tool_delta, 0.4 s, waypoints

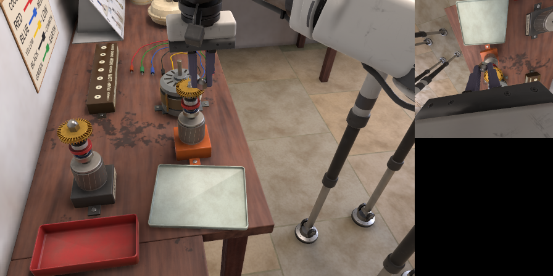R -8 367 534, 1 100 -1, -99 1 -14, 17. Camera 609, 1 70 72, 100 -1 0

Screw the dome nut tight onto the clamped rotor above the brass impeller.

R440515503500499491483
